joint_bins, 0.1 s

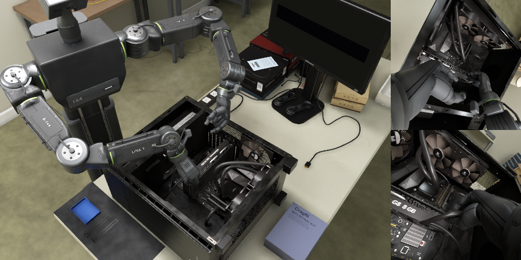R joints 67 -4 -88 75 41 -73 78, 498 168 169, -17 11 -98, 98 14 -15, 4, tips 9 29 105, 22 43 105, 5 48 106, -9 36 47, -18 36 43. L joints 76 89 -83 114 115 -55 100, 441 285 315, 11 -94 -31, -30 -33 90, 18, tips 13 -18 104, 13 -61 105, 6 -37 62, -9 -34 55, -18 -33 50. Torso joints 776. Base. Camera 1099 -192 1169, -58 36 -73, 55 83 -2

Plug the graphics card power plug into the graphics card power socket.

128 128 128 128 128 128 128 0 128 128 128 128 128 128 128 128 128 128 128 128 128 128 128 128 128 128 128 128 128 128 58 128 128 128 128 128 128 128 128 128 128 128 128 128 128 128 128 128 128 128
